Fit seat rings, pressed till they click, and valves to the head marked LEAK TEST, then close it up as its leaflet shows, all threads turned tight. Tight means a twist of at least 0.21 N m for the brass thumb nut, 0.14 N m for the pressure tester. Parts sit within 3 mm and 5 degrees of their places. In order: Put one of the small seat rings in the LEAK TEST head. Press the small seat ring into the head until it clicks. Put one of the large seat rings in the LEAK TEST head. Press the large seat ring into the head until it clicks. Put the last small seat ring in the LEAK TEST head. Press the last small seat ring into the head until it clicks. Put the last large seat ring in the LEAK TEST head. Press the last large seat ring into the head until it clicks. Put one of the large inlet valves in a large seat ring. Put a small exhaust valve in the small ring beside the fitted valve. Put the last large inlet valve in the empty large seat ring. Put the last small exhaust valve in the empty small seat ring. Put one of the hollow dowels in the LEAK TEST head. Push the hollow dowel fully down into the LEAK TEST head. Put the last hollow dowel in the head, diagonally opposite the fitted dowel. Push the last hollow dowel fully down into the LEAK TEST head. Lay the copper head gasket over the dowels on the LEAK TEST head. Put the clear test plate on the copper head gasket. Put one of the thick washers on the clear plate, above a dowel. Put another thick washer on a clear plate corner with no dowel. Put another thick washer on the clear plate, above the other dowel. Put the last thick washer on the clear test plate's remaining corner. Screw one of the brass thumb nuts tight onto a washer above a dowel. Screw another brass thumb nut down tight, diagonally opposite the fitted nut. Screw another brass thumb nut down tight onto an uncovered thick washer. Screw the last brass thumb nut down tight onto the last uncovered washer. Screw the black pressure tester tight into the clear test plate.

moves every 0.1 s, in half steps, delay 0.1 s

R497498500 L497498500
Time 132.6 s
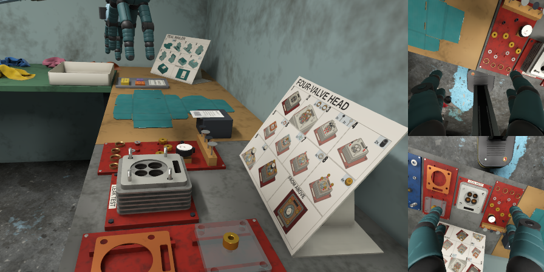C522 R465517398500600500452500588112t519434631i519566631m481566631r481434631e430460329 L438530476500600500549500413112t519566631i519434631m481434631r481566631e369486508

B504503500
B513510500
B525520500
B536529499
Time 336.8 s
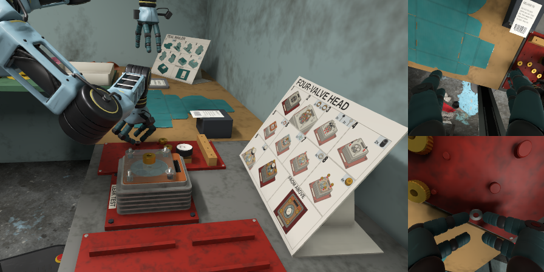C522 R450599467491599510428500430014t519485609i519515609m481515609r481485609e447548385 L450530527500600500548500412112t519566631i519434631m481434631r481566631e379487551

Rt500501500i500499500m500495500r500505500
Rt500499500m500495500r500505500
Rm500495500r500505500
Ri500501500m500495500r500505500
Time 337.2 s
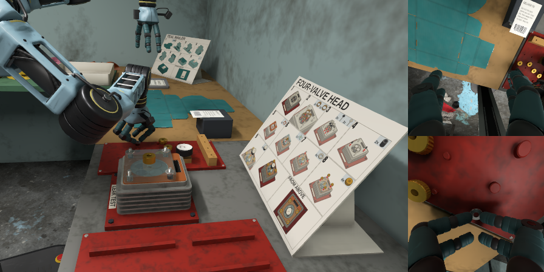C522 R450599467491599510428500430010t519487609i519513609m481509609r481490609e447548385 L450530527500600500548500412112t519566631i519434631m481434631r481566631e379487551

Ri500499500m500497500r500503500
Rt500502498i500497498m500499498r500501498
Rt500502499m500500498
Rt500503499m500499498r500501498
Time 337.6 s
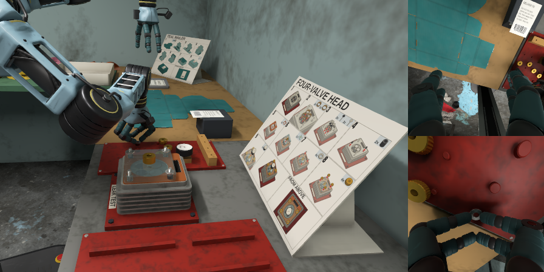C522 R450599467491599510428500430009t519487608i519512609m481507609r481493609e447548385 L450530527500600500548500412112t519566631i519434631m481434631r481566631e379487551

Rt500502500
hold
Ri500497499m500499500
hold
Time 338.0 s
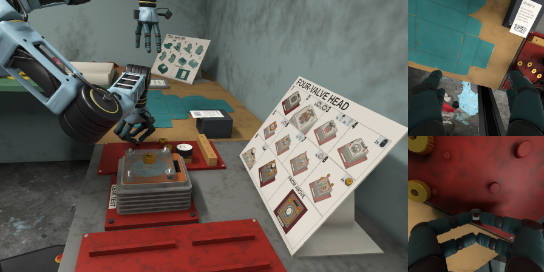C522 R450599467491599510428500430008t519488609i519512609m481507608r481493608e447548385 L450530527500600500548500412112t519566631i519434631m481434631r481566631e379487551

hold
R499480496t500502499
R500458489m500498499r500502499
R507432458i500496498
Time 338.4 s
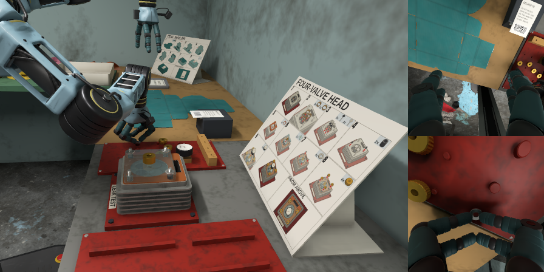C522 R450597467491599510428500430008t519488609i519512609m481507608r481493608e448547385 L450530527500600500548500412112t519566631i519434631m481434631r481566631e379487551

R510422421
R518422383t500503498m500498498r500503498
R520430359
R522438346
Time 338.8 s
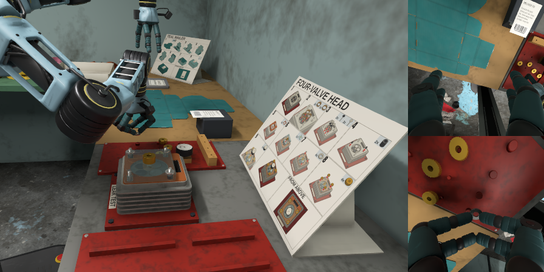C522 R452585453491599511428501430008t519488609i519512609m481506608r481493608e449540369 L450530527500600500548500412112t519566631i519434631m481434631r481566631e378487551

R523446342499500501500i500495497m500498499
R523452339
R523458339
R523462336
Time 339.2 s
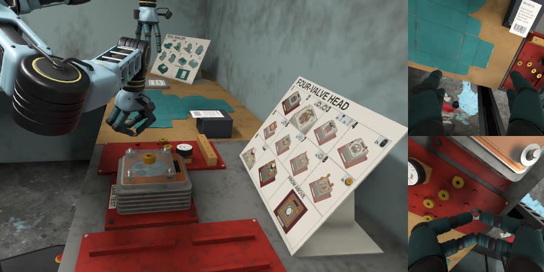C522 R456576426491599511428501431008t519488609i519512609m481506608r481494608e442519343 L451530527500600500548500412112t519566631i519434631m481434631r481566631e379487551

R523468336
R525478341
R523488351
R518504380t500502499i500496497r500502499
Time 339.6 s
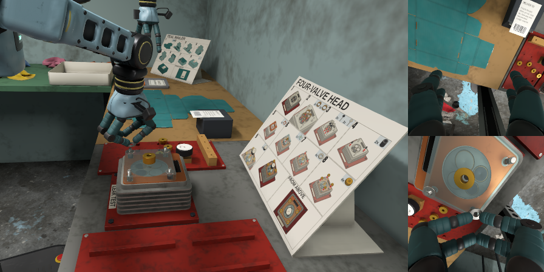C522 R461571399490599511428501430008t519488609i519512609m481506608r481494608e428484333 L450530527500600500548500412112t519566631i519434631m481434631r481566631e379487551

R513516413i500497498m500499500r500501500
R507518452
Ri500496497
R497502494i500497498
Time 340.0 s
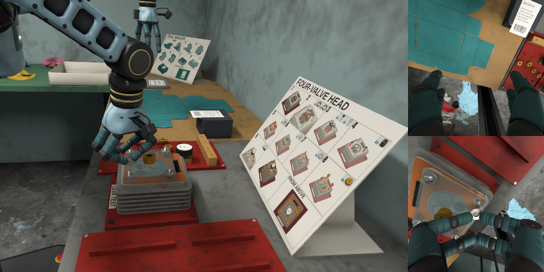C522 R463574385490599511428501431008t519488609i519512609m481507608r481493608e423477333 L451530527500600500548500413112t519566631i519434631m481434631r481566631e379487551

hold
hold
hold
hold
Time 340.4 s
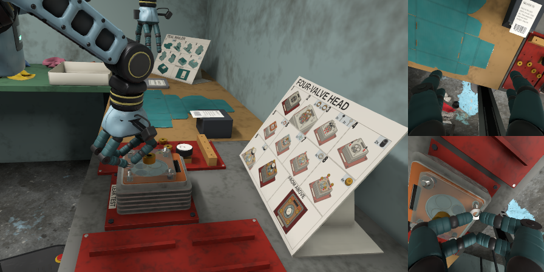C522 R463574384490599510428500431008t519488609i519512609m481507608r481493608e423477333 L451530527500600500548500412112t519566631i519434631m481434631r481566631e379487551

R497506503
R497512503
R497516503
R496518501
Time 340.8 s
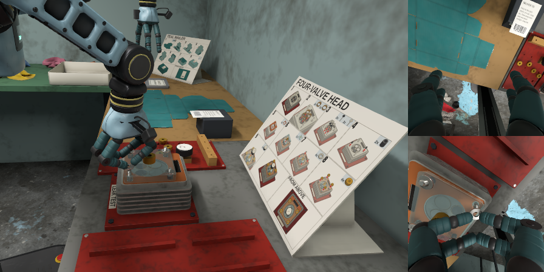C522 R463576385490599510428500431008t519488609i519512609m481507608r481493608e424478333 L451530527500600500548500412112t519566631i519434631m481434631r481566631e379487551

R497516500
R497516500
R499510501
R499506501
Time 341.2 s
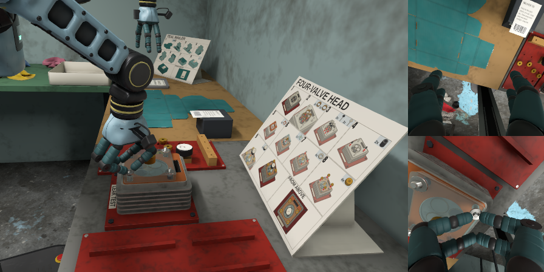C522 R463578385490599510428500431008t519488609i519512609m481507608r481493608e425480333 L451530527500600500548500412112t519566631i519434631m481434631r481566631e379487551

R497502500
R497500500
hold
hold
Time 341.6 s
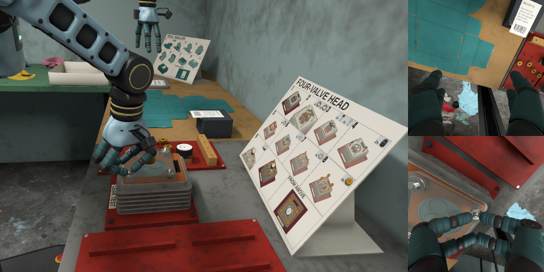C522 R463579385490599510428500430008t519488609i519512609m481507608r481493608e426480333 L451530527500600500548500412112t519566631i519434631m481434631r481566631e379487551

Rt500501499r500501499
Rt500501500i500499500m500499500r500501500
Rt500499500i500501500m500501500r500499500
Rt500497500i500504500m500504500r500496500
Rt500494500i500506500m500506500r500494500
Rt500496500i500505500m500509500r500491500
Ri500504500
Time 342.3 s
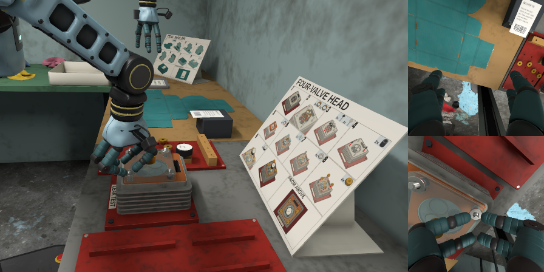C522 R463579385490599510428500431017t519483609i519516609m481512609r481488609e426480333 L451530527500600500548500412112t519566631i519434631m481434631r481566631e379487551

hold
hold
hold
R497490500i500499500
R497480500
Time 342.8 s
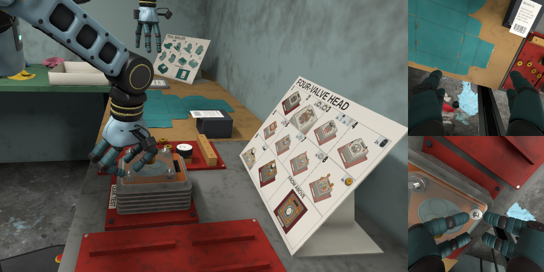C522 R463579385490599510428500431019t519483609i519518609m481517609r481483609e425480333 L451530527500600500548500412112t519566631i519434631m481434631r481566631e379487551

R498464504e487492498
R500454511e486492497
R502446526e493502496
R503444535e501506499
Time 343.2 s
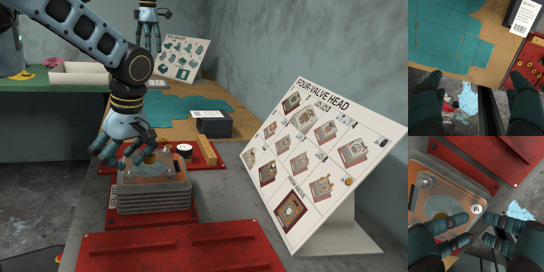C522 R463573386491599510428500431018t519483609i519517609m481517609r481483609e423478333 L451530527500600500548500412112t519566631i519434631m481434631r481566631e379487551

R503452538
R502466531
R502480520
R498490510
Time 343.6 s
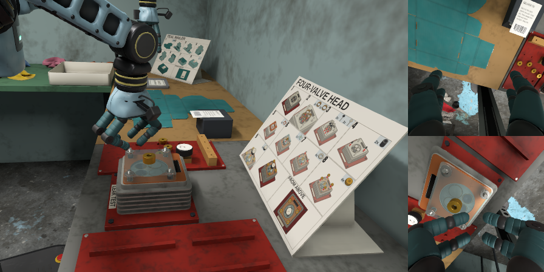C522 R464566391491599510428500430018t519483609i519517609m481517609r481483609e424480333 L451530527500600500548500412112t519566631i519434631m481434631r481566631e379487551

hold
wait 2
Ri500500501m500501501r500499501
Rt500494508i500505508m500506508r500494508
Rt500480518i500520519m500521519r500479519
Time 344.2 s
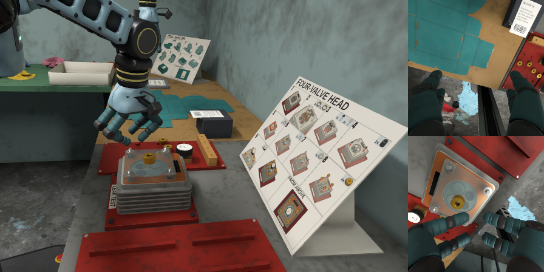C522 R464565392490599510428500430018t519483609i519517609m481517609r481483609e424480333 L451530527500600500548500412112t519566631i519434631m481434631r481566631e379487551

Rt500464522i500538522m500538522r500462522
Rt500459515i500540516m500539516r500461516
Rt500471506i500533506m500533506r500467506
Rt500484499i500519500
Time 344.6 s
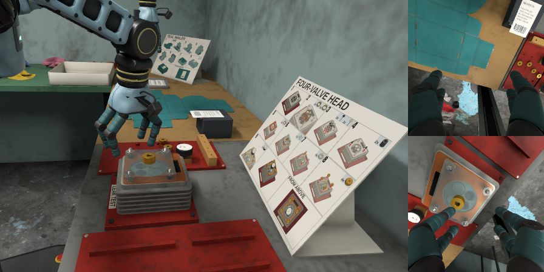C522 R464565392490599510428500430092t519444632i519553632m481553632r481447632e424480333 L451530527500600500548500412112t519566631i519434631m481434631r481566631e379487551

Rt500494499
hold
Rt500505500i500494500m500494500r500506500
R500498506500492500500t500512500i500488500m500488500r500512500
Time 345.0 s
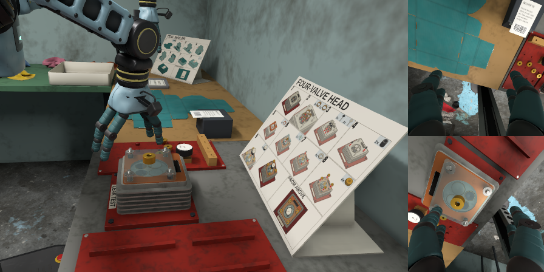C522 R464565392490599510428500430112t519435631i519565631m481565631r481435631e424480333 L451530527500600500548500412112t519566631i519434631m481434631r481566631e379487551

R501498510499484499500m500488500
R501498513499476499500t500511499i500489499m500489499r500511499
R501498516499470499500t500511500i500489500m500489500r500511500
R500496520499462499500t500512500i500489500m500489500r500511500
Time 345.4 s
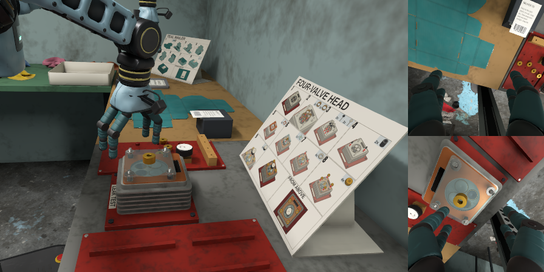C522 R465565394490599508437500422085t519450631i519551631m481551631r481449631e426483333 L451530527500600500548500412112t519566631i519434631m481434631r481566631e379487551

R502496526499454499500t500512500i500488500m500488500r500512500
R504496530500446497500t500512500i500489500m500488500r500511500
R505496531499442496500t500512500i500489500m500488500r500511500
R504498533499440496500t500512500i500488500m500488500r500512500
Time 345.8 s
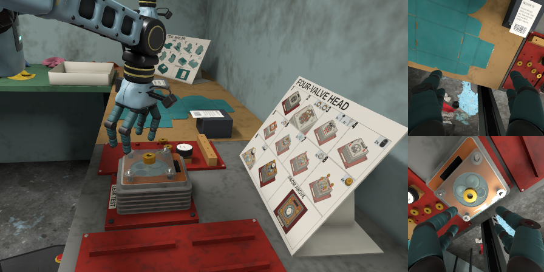C522 R466564398489599505463500407058t519464631i519539631m481538631r481461631e431491333 L451530527500600500548500412112t519566631i519434631m481434631r481566631e379487551

R502498534499438496500t500512500i500488500m500488500r500512500
R503500535500436497500t500512500i500488500m500488500r500512500
R503500535500434497500t500511500i500488500m500488500r500512500
R503500535500434497500t500505500i500488500m500489500r500512500
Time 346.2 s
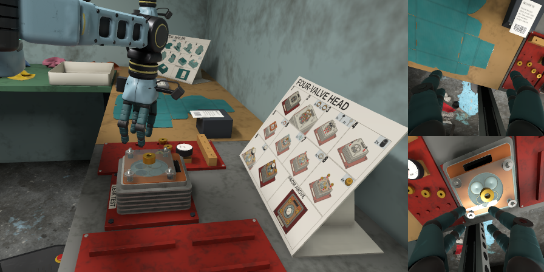C522 R467564404490599500499500400031t519479631i519526631m481525631r481475631e437505336 L451530527500600500548500412112t519566631i519434631m481434631r481566631e379487551

R503500535500434494500t500504500i500494500m500494500r500506500
R503502535502434496500i500498499m500498499r500502499
R503504535502434496500t500506499i500494498m500494498r500506498
R502506534502434496500t500501500i500498500m500498500r500502500
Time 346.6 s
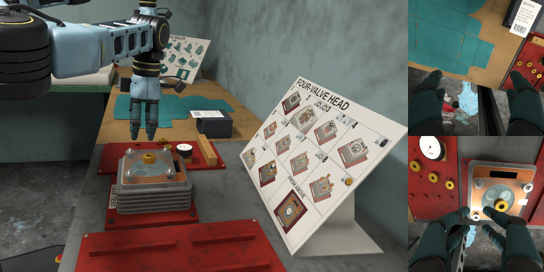C522 R468565410493600497538500408020t519483631i519519631m481518631r481481631e442517342 L451530527500600500548500412112t519566631i519434631m481434631r481566631e379487551

R502508534502434496500
R502508534502434496500
R503510535503434497500
R503512535503434497500
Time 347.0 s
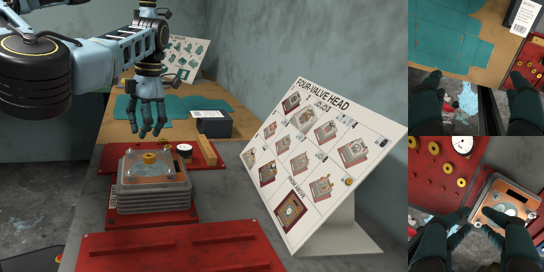C522 R469566416496600496571500429018t519483631i519517631m481517631r481483631e445523347 L451530527500600500548500412112t519566631i519434631m481434631r481566631e379487551

R503514535503434497500
R504518533503434497500
R504522533504434499500
R504526533504434499500
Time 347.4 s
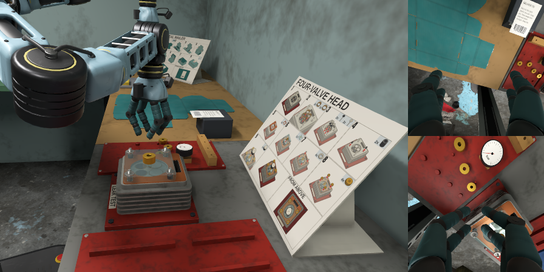C522 R470570422498600496593500462018t519483631i519517631m481517631r481483631e447527352 L451530527500600500548500412112t519566631i519434631m481434631r481566631e379487551

R504530533504436499500
R505536531504440499500
R504544530504444499500
R504552527504448499500
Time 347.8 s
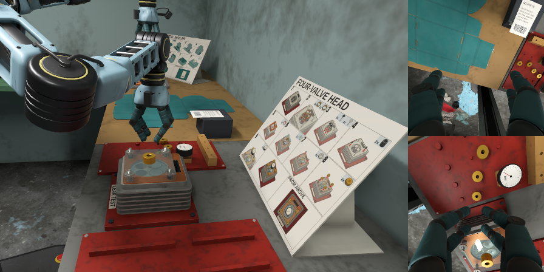C522 R471576427500600498600500498018t519483631i519517631m481517631r481483631e448530356 L451530527500600500548500412112t519566631i519434631m481434631r481566631e379487551

R501556524503452500500
R500552517503464500500
R500544511501478499500
R500536506501488499500
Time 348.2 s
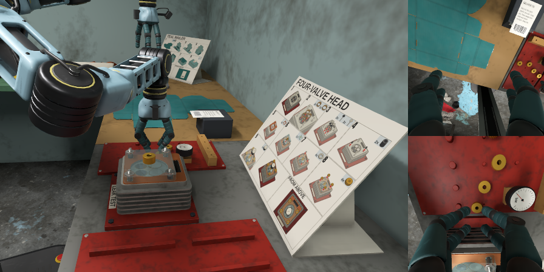C522 R472585431500600500598500521018t519483631i519517631m481517631r481483631e448533358 L451530527500600500548500412112t519566631i519434631m481434631r481566631e379487551

R499532501
R499520501500496500500
R497510500
hold
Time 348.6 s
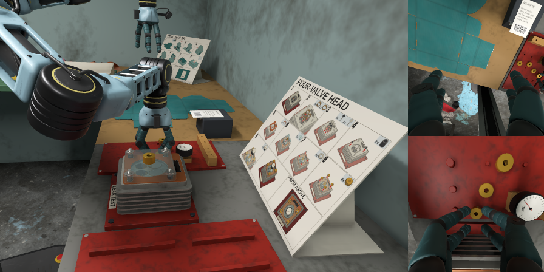C522 R472589431500600499597500524018t519483631i519517631m481517631r481483631e448534359 L451530527500600500548500412112t519566631i519434631m481434631r481566631e379487551

hold
hold
R497510500
R500522500
R500530500
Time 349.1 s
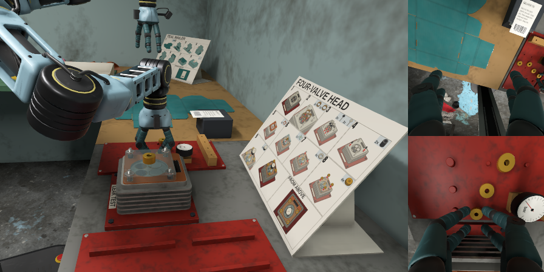C522 R472591431500600499597500524018t519483631i519517631m481517631r481483631e448535359 L451530527500600500548500412112t519566631i519434631m481434631r481566631e379487551

R500528500
R497520500
R497512500
hold
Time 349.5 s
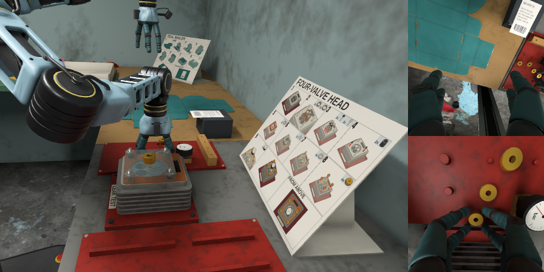C522 R472595431500600499597501524018t519483631i519517631m481517631r481483631e447536359 L451530527500600500548500412112t519566631i519434631m481434631r481566631e379487551

R499502499
hold
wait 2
Rt500505500i500494500m500495500r500506500
hold
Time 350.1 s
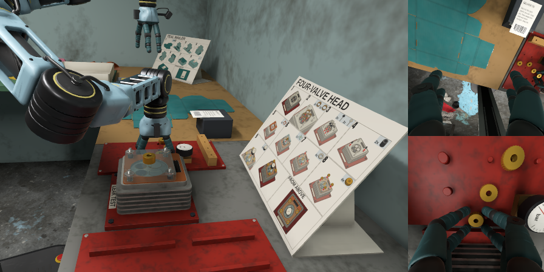C522 R472596431500600499597500524018t519483631i519517631m481517631r481483631e447536359 L451530527500600500548500412112t519566631i519434631m481434631r481566631e379487551

Rt500506500m500495500
Rt500506500i500494500m500495500r500506500
Rt500505500i500494500m500495500r500506500
Rt500506500i500494500m500495500r500506500
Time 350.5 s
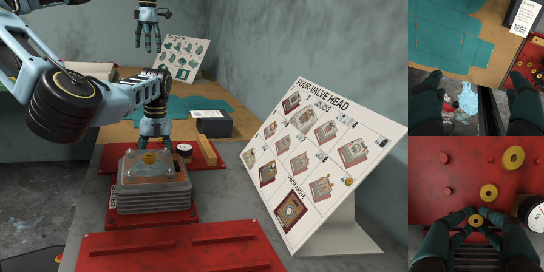C522 R472596431500600499597500524004t519490631i519511631m481511631r481490631e447536359 L451530527500600500548500412112t519566631i519434631m481434631r481566631e379487551

Rt500505500i500494500m500495500r500505500
Rt500503499i500496499m500497499r500504499
Rt500505498i500493497m500493497r500507497
Ri500492497r500507497
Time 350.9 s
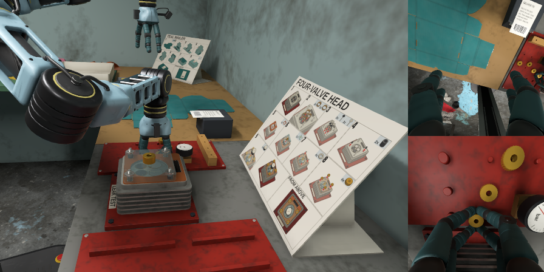C522 R472595431500600499597500524000t519494632i519508632m481508632r481493632e447536359 L450530527500600500548500412112t519566631i519434631m481434631r481566631e379487551

Rt500505498r500507497
Ri500493497
hold
hold
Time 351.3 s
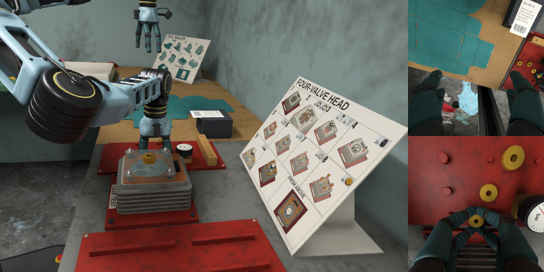C522 R472596431500600499597500524000t519494631i519507632m481507631r481494631e447536359 L451530527500600500548500412112t519566631i519434631m481434631r481566631e379487551

R497480500
R497458497
R493424490501498499500
R488402479501494499500
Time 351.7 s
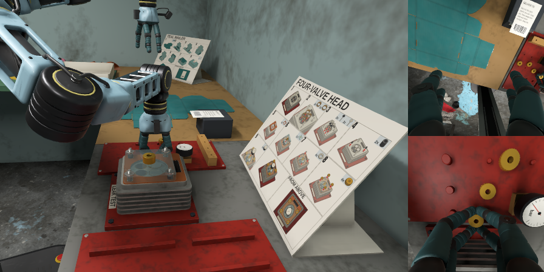C522 R472590431500600500597500525000t519494631i519507632m481507631r481494631e448534358 L451530527500600500548500412112t519566631i519434631m481434631r481566631e379487551

R476390451500488500500
R466390427500484500500
R455410404499478501500
R453436396499476501500
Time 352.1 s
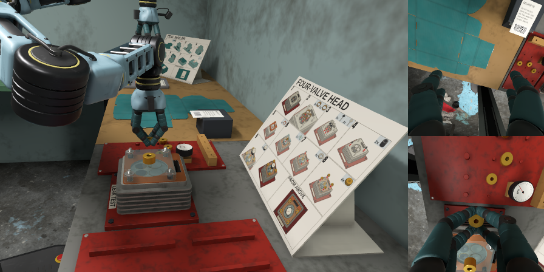C522 R467572420501600501595499533000t519494631i519507632m481507631r481494631e445521346 L451530527500600500548500412112t519566631i519434631m481434631r481566631e379487551

R455468407499478501500
R466490430499484501500
R478502460
R489504483500496503500
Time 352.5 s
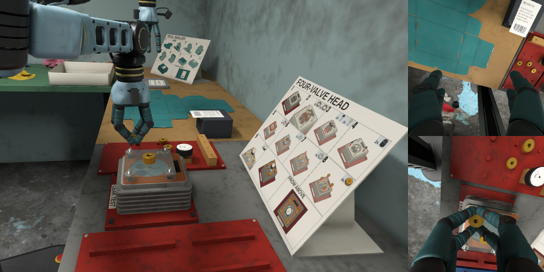C522 R461568407501600500591499542000t519494631i519507632m481507631r481494631e436503335 L450530527500600500548500412112t519566631i519434631m481434631r481566631e379487551

hold
hold
hold
R496502498500476500500
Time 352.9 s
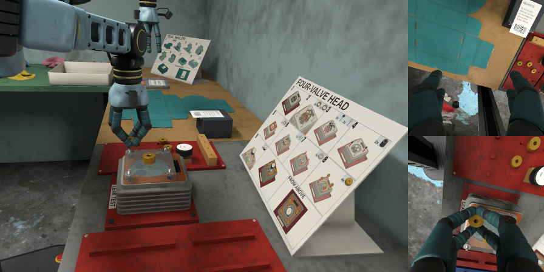C522 R461569406500600500590500543000t519494631i519507632m481507631r481494631e436502335 L451530527500600500548500412112t519566631i519434631m481434631r481566631e379487551

R496506498500454500500
R497510497499436499500
R497512497499434499500
R496510498500452500500
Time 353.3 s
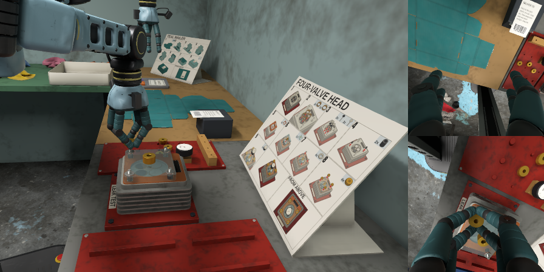C522 R461570406500600500573500568000t519494631i519507632m481507631r481494631e436502335 L451530527500600500548500412112t519566631i519434631m481434631r481566631e379487551

R496508498
R497504500500492500500
hold
hold
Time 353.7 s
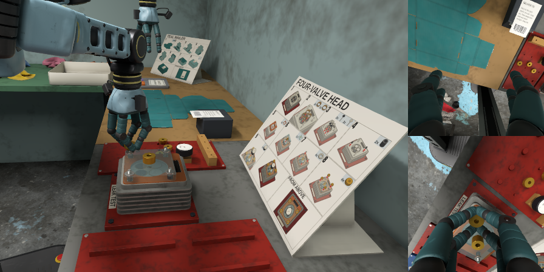C522 R461572406500600500565500576000t519496631i519506631m481507631r481494631e436502335 L451530527500600500548500412112t519566631i519434631m481434631r481566631e379487551

hold
hold
R497498500500514500500t500506497i500490495m500489495r500510495
R497498500500534500500t500509495i500485492m500484492r500516492
R497498500500572500500t500510495i500484491m500482491r500517491
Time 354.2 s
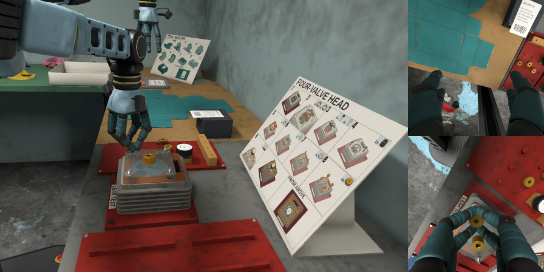C522 R461572406500600500570500571000t519497630i519504631m481507631r481495631e436502335 L451530527500600500548500412112t519566631i519434631m481434631r481566631e379487551

R499498499500608500500i500485492
R497498500500632500500
R497498500500640500500r500513493
R497498500500642500500
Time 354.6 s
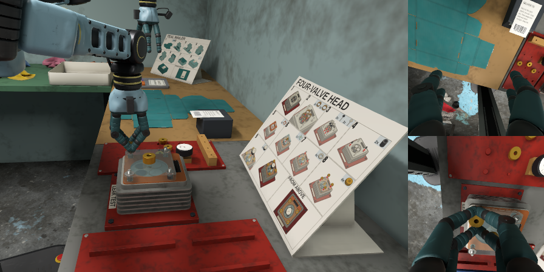C522 R461572406500600500599500511000t520497630i519504630m481505630r481499630e436503335 L451530527500600500548500412112t519566631i519434631m481434631r481566631e379487551

R499498499500644500500
R499498499499644499500
R497498497499644499500
R496498498499644499500
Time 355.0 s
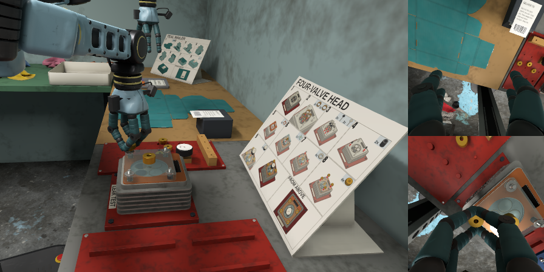C522 R461572406500600500574500433000t520497630i519504630m481504630r481498630e436503335 L451530527500600500548500412112t519566631i519434631m481434631r481566631e379487551

R497498497500644500500
R497498497500644500500
R497498497500644500500
R496498498500644500500
